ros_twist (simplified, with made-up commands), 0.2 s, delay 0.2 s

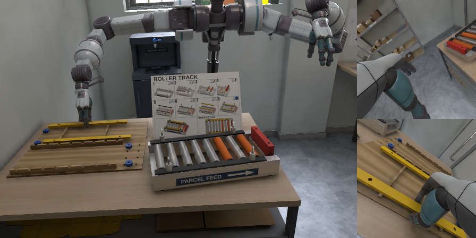R 421 -714 886, 0 0 -100, 100 0 0, 20, tips 21 30 153, 22 86 155, 9 54 92. L 524 378 1180, 0 0 -100, -100 0 0, 119, tips 21 14 152, 30 -130 154, 6 -130 154. Base. Camera 1812 -271 1512, -91 1 -42, 4 100 -5

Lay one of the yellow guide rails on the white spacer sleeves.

right_twist: {linear: {x: 0.000, y: 0.000, z: 0.000}, angular: {x: 0.00, y: 0.00, z: 0.00}}
right_gripper: {position: 0.008}
right_thumb: {thumb_x: -0.002, thumb_y: 0.009, thumb_z: 0.000}
right_index: {index_x: 0.003, index_y: -0.017, index_z: 0.000}
right_middle: {middle_x: 0.000, middle_y: 0.000, middle_z: 0.000}
left_twist: {linear: {x: 0.000, y: 0.000, z: 0.000}, angular: {x: 0.00, y: 0.00, z: 0.00}}
left_gripper: {position: 0.119}
left_thumb: {thumb_x: 0.000, thumb_y: 0.000, thumb_z: 0.000}
left_index: {index_x: 0.000, index_y: 0.000, index_z: 0.000}
left_middle: {middle_x: 0.000, middle_y: 0.000, middle_z: 0.000}
cmd_vel: {linear: {x: 0.000, y: 0.000}, angular: {z: 0.00}}
